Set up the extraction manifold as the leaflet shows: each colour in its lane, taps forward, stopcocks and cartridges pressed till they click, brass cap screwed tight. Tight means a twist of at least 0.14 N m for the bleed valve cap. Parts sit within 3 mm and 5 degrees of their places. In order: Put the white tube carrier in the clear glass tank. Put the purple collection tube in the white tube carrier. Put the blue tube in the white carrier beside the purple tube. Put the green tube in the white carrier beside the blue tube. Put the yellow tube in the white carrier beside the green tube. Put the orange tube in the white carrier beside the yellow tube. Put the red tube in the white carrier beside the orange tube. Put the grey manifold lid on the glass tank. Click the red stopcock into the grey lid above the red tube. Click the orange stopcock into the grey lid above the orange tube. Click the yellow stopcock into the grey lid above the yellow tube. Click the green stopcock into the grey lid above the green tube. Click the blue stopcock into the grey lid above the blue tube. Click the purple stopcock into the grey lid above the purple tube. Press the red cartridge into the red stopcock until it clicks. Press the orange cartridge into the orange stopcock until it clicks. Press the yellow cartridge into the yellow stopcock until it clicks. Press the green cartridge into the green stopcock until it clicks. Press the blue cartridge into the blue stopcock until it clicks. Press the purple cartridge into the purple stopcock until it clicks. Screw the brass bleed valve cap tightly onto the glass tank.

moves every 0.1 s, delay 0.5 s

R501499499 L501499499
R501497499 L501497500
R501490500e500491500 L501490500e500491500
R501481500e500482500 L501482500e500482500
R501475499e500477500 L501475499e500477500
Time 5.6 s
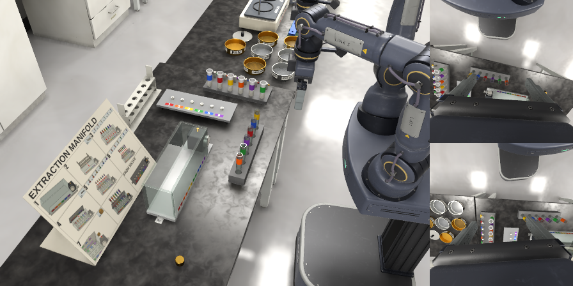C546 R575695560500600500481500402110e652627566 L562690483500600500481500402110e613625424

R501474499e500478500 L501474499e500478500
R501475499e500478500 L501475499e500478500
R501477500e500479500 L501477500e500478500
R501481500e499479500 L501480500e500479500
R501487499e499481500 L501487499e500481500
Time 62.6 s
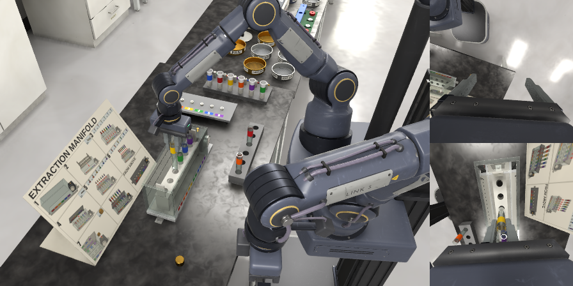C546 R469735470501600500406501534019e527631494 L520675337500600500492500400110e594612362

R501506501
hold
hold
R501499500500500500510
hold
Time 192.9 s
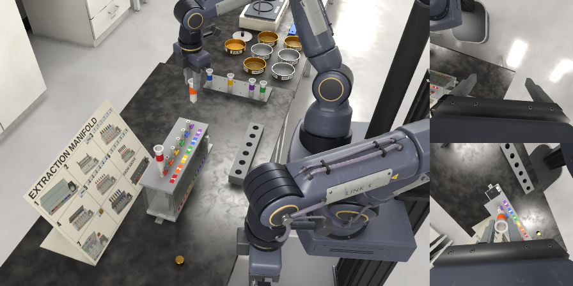C546 R482693495501600500572499430027e548624531 L520674337500600500492500400110e594612362

R482505461500486500500
R489514475500491501500
R495522487500495501500
R499530497
R501534500e492512506
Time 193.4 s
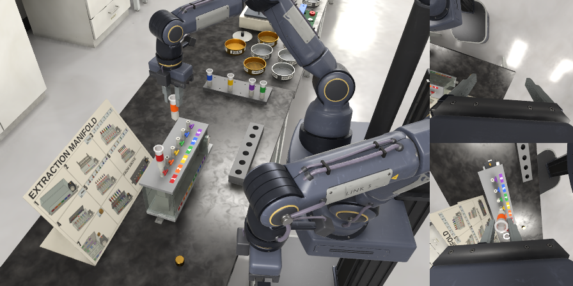C546 R469689469500600499590499456027e529632516 L520674337500600500492500400110e595612362

R501533501
R501526501
R501515501
hold
hold
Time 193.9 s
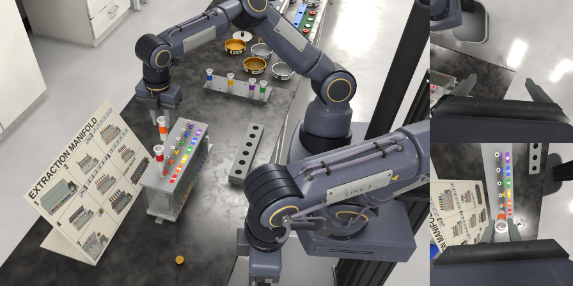C546 R465700459500600500594500467027e523639512 L520675337500600500492500400110e595612362

R502499501
hold
hold
R501503501
R502507502
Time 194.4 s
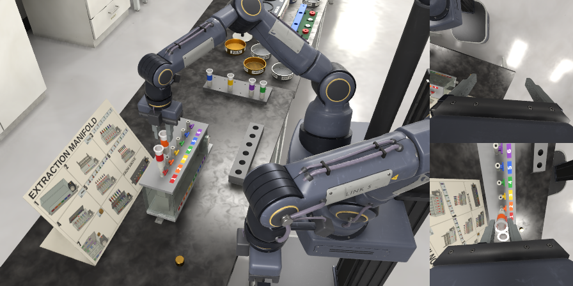C546 R465710459500600500594500466027e521641513 L520675337500600500492500400110e595612362

R502509502
R501507501
R501506500
R502507501
R502509501
R501510501
R501509501
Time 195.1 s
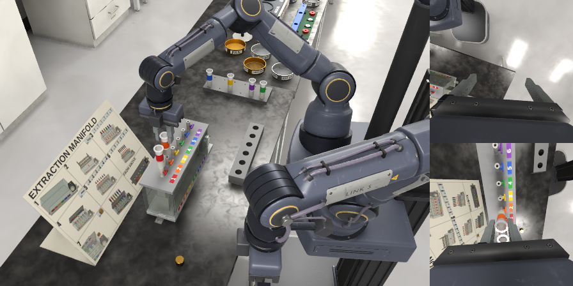C546 R465713460500600500594500466027e521642514 L520675337500600500492500400110e595612362

hold
hold
R502502501
R502498501
hold
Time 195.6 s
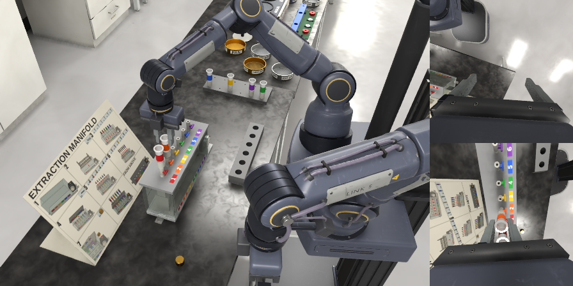C546 R465715460500600500594500466027e521642514 L520675337500600500492500400110e594612362

hold
hold
R501498501500500500510
hold
R501498501
hold
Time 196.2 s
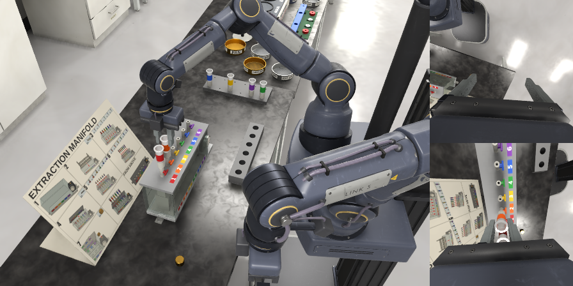C546 R465715460500600500594500467027e521642514 L520675337500600500492500400110e595612362

hold
hold
hold
hold
R502500502
